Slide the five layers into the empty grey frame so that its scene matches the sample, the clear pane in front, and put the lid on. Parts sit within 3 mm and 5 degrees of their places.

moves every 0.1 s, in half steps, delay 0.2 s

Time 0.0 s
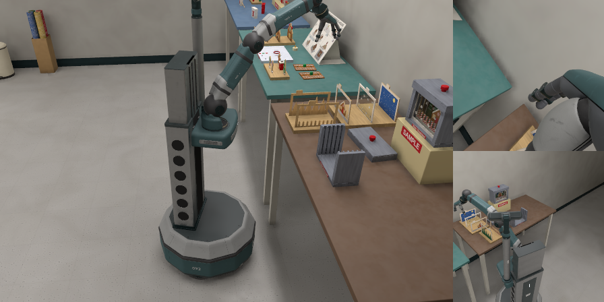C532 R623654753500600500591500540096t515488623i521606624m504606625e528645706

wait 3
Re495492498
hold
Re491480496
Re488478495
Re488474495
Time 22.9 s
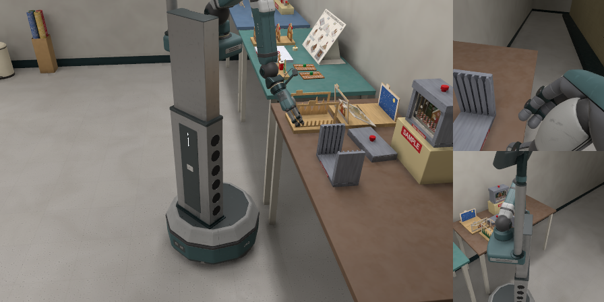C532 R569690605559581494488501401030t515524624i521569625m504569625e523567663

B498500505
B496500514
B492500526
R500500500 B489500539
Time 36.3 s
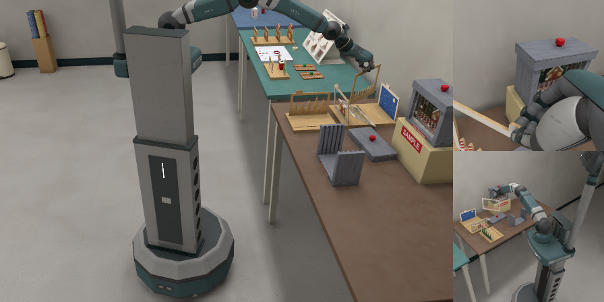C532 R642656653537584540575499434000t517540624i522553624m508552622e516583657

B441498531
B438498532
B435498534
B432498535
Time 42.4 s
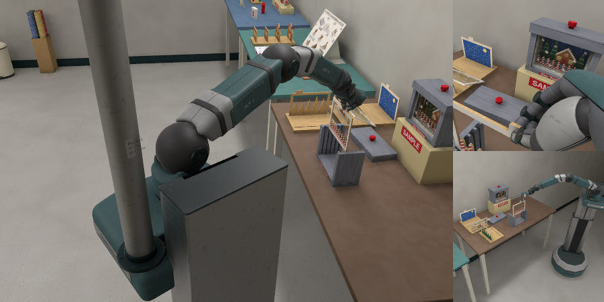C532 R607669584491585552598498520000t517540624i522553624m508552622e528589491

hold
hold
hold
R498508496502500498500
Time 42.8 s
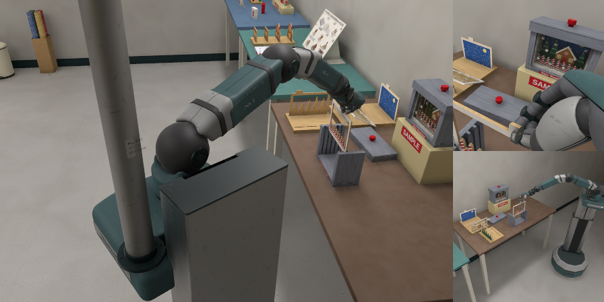C532 R607670584492585552598497520000t517540624i522553624m508552622e528589491

R499516492504502498500
R499524494
R498532498
R500542500
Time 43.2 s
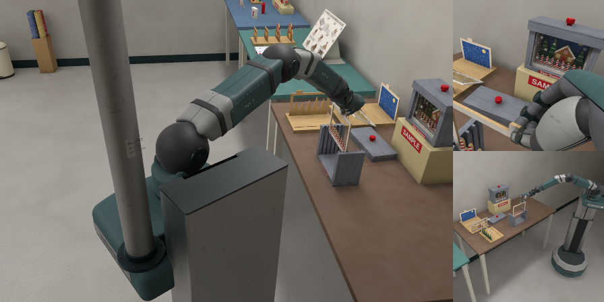C532 R607673583493584554598496519000t517540624i522553624m508552622e529590491

R500552500
R500558500
R500562500
R500562498
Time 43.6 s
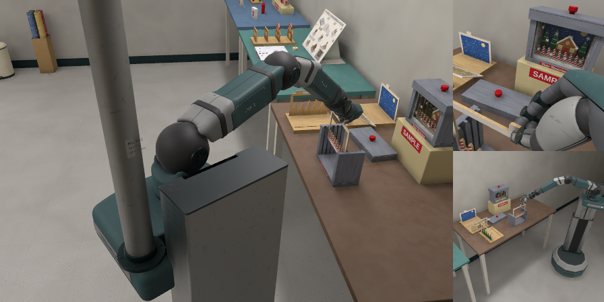C532 R607683583493584554598496519000t517540624i522553624m508552622e530597492

R500562498
R502558500
R500552500
R500536500
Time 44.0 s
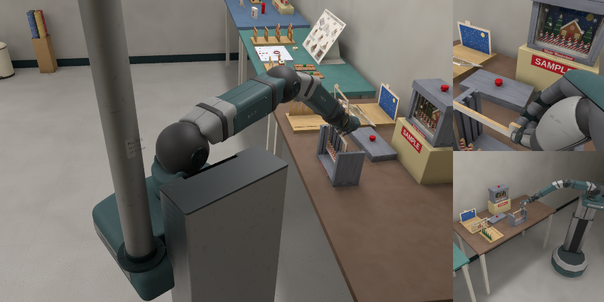C532 R607697583493584554598496519000t517540624i522553624m508552622e531607493

R500520498
R500508498
hold
hold
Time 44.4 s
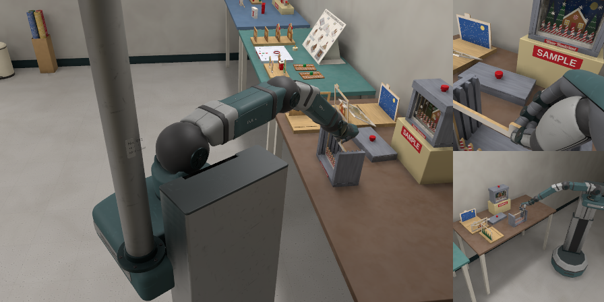C532 R607701583493584554598496519000t518540624i522553624m508552622e531612494

R500502500t500514495i499494498m498494497
Rt499500500i500499500m500499500
Rt500498500i500502500m501502500
Rt500496500i500504500m501504500
Rt499491500i500509500m501509501
Rt498491500i500511501m498511502
Rt498494500i499507501m497506502
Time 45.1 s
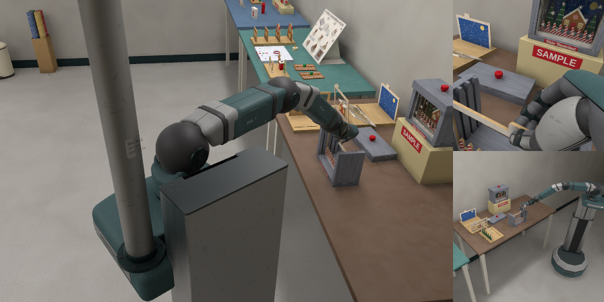C532 R607701583493584554598496519008t517535624i522558624m509557623e531612494

Ri499502501m497503502
Rm497501501
hold
R500492500
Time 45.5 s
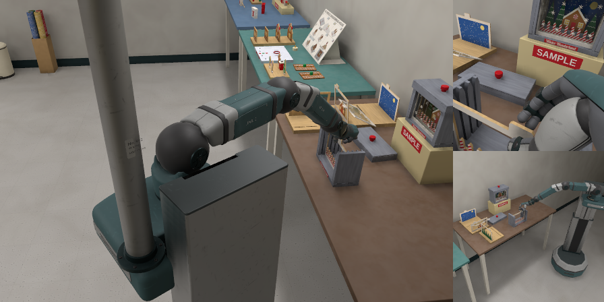C532 R607701583493584554598496519020t516529624i521565625m506564625e531612494

R500482500
R500464500
R500448498500500498500
R512444483493494491500
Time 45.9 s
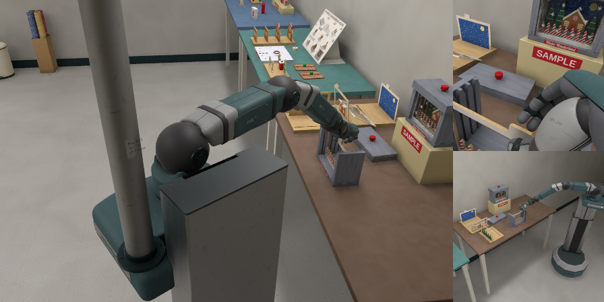C532 R607698583493584554598496519021t515529624i521564625m504565625e531609493

R530452459482484480500
R546470440473476471500
R551488429467472467500
R551500427463470466500
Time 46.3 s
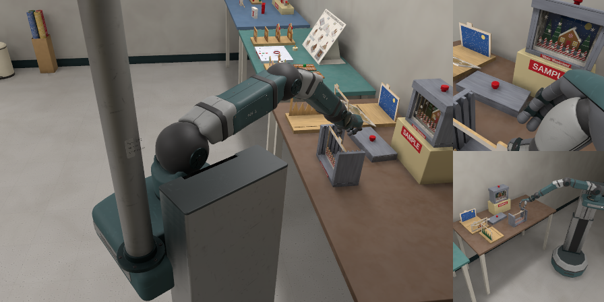C532 R611689577498589546596488527021t515529624i521564625m504565625e533599490

R549504424463470466500
R549506424463470466500
R550506422461470466500
R548506422461470468500
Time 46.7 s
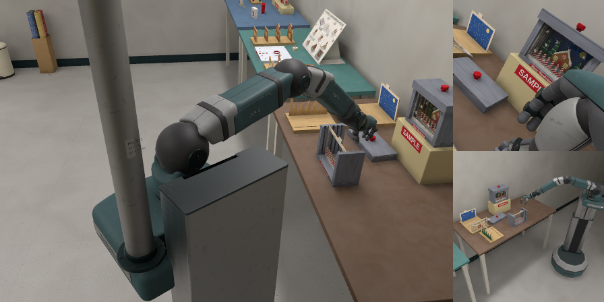C532 R622689561513596523583476550021t515529624i521564625m504565625e537596484

R546506422459472468500
R546506422459470470500
R546506422459472470500
R544508422459472472500
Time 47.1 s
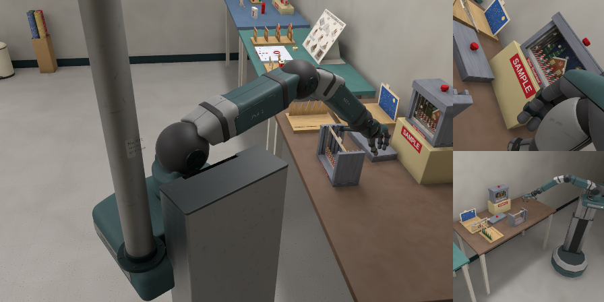C532 R633690544533594501564477573021t515529624i521564625m504565625e541595479

R539508425459472472500
R532506437466478477500
R522504456477486486500
R512502475487492493500
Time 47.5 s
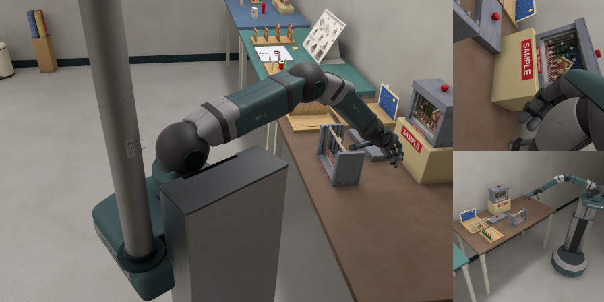C532 R642691529553583483544490589021t515529624i521564625m504565625e544595474

R505502488
hold
R500500498500500500500
hold
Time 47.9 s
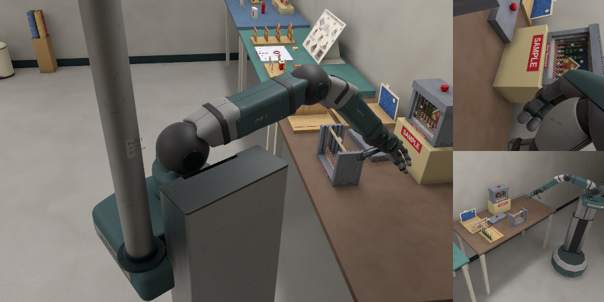C532 R645692524558579479539495592021t515529624i521564625m504565625e544596473

B503500498
B511500492
B524500483
B537499474
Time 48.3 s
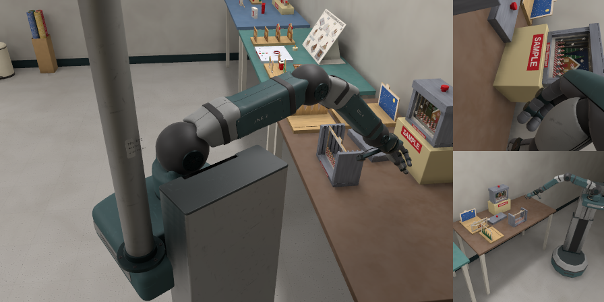C532 R645692523558579479540495592021t515529624i521564625m504565625e544596474

R498498504 B548499466
B556498460
R502500498 B562498455
B566497452
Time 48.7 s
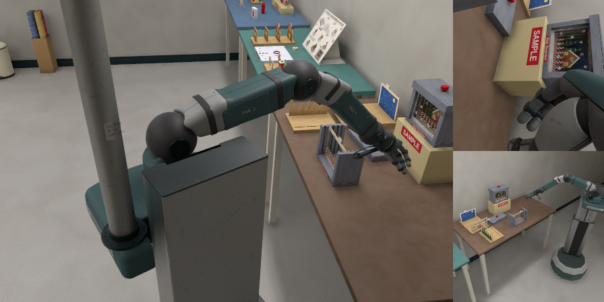C532 R643691523556579474548495587021t515529624i521564625m504565625e538596483

B567497452
B566497454
B561498458
B554498462
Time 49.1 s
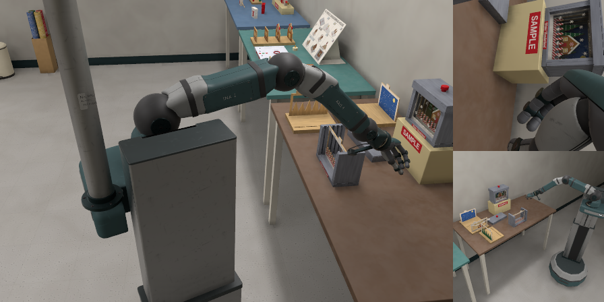C532 R640691523551579465561495579021t515529624i521564625m504565625e531596497

B545498467
B535499475
R500500500 B522499486
R500500502 B510500494
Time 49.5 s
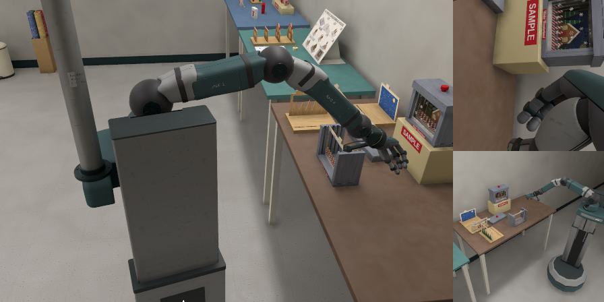C532 R639691523548578461568495573021t515529624i521564625m504565625e527596508

B504500497
B504500498
R498500500 B508500497
B513500496
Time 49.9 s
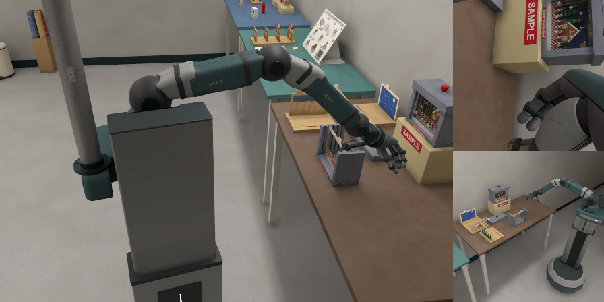C532 R639692523548579461568495573021t515529624i521564625m504565625e527596510

B518499495
B521499494
B525499494
B528499494
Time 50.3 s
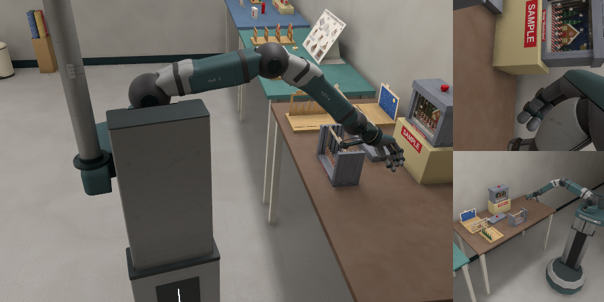C532 R637692527547579460570495572021t515529624i521564625m504565625e525596516

B532499492
B535499492
B539499491
B543499489
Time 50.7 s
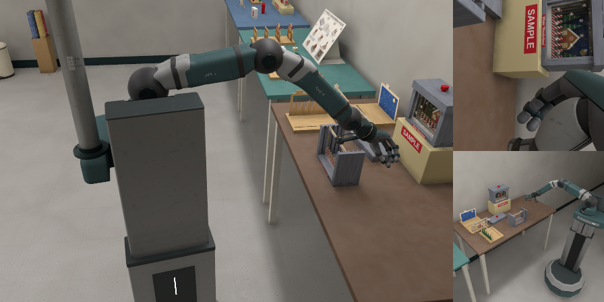C532 R635692534546579459572495570021t515529624i521564625m504565625e522596526

B546499488
B549499487
B552499487
B556499485
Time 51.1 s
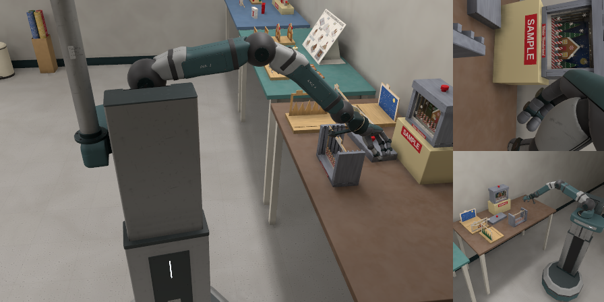C532 R631692545544579457574495567021t515529624i521564625m504565625e519596541

B558499485
B560499484
B563499483
B566499482
